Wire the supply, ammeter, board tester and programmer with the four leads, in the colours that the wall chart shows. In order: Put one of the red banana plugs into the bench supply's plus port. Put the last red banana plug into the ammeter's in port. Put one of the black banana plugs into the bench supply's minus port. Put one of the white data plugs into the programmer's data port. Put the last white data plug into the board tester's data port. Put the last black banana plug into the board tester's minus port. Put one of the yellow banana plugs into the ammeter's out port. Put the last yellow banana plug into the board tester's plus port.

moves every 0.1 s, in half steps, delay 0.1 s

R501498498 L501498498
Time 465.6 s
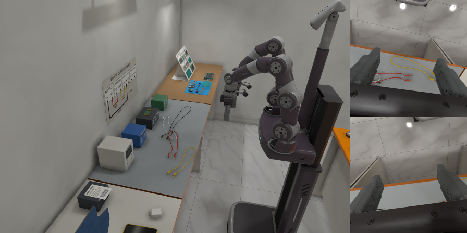C531 R600705646500600500478500402094e640598620 L575689578500600501478501403094e618599535

B502498500
B509493499
B517485499
B525478498
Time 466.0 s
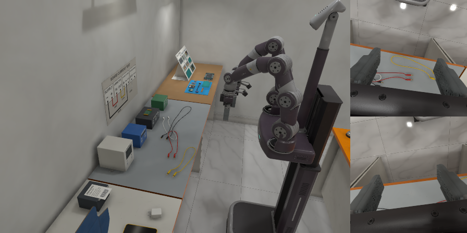C531 R598705648500600501478501402094e638598624 L573689580500600501478501403094e615599540

B533472497
B539467497
B543463497
B546460497
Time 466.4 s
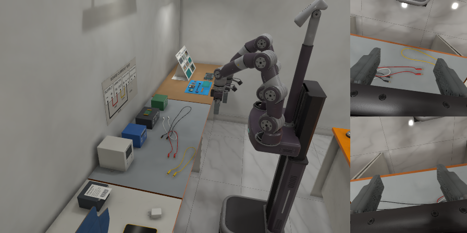C531 R583705671500600500477500403094e625598642 L557689603500600501477501403094e602599558

B548459496
B549458496
B548458497
B545460497
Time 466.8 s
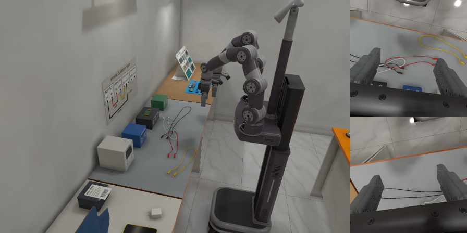C531 R569705692500600500476500403094e609598666 L543689624500600501476501403094e585599581

B541464497
B537469497
B529475498
B522481498
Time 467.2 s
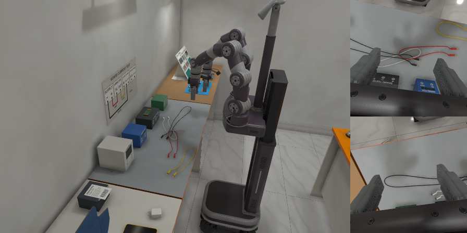C531 R556705712501600500475500403094e597598683 L529689645500600500475500403094e572598599

B514488499
B506495499
hold
hold
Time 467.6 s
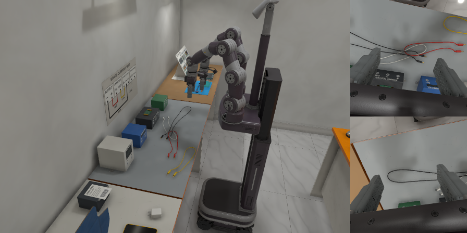C531 R555705714500600500475500403094e595598687 L528689647500600500474500403094e570598603

hold
hold
hold
hold
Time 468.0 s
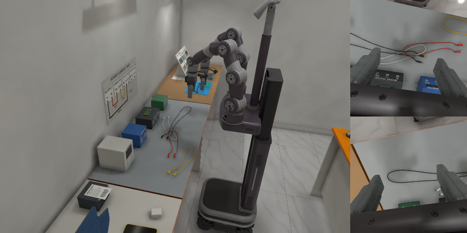C531 R555705714500600500475500403094e595598687 L528689647500600500474500403094e569599604

hold
hold
R509498511503500509493 L493508483500488503496
R515500527505500521480 L481520467501476506488
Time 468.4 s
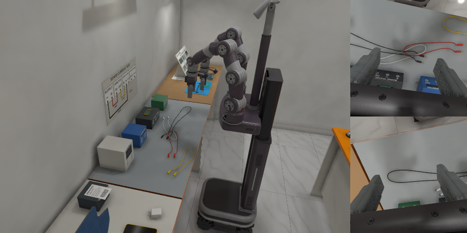C531 R556705715497600501475500403087e596597687 L527690646499600501478501402090e569599603

R521500539507500532500 L474530453501464508500
R526498550510500538490 L466536440500454510492
R528496551511500537500 L464540433499448512500
R525496544510502531496e522506496 L462542429498448513491
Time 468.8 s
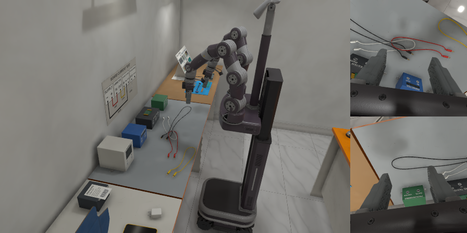C531 R561705725471596506475499403064e604598685 L520698634493600500511501401074e567599601

R519498533508502523500e510504502 L459542430495448514500
R513498524507500515500 L459544430494446513492
R505498513504500508500 L459544430494446513500
L462542429492448511492
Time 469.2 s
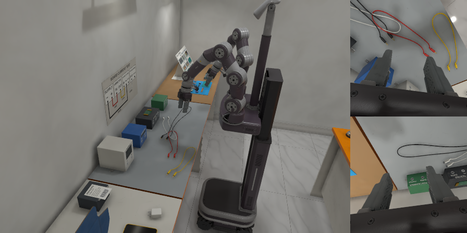C531 R564705731459590511475500403060e606599686 L510708619485599492550501413057e561603600

L463542428490448510500
L463544428490446510492
L464544426490446510500
L463542428489446509492
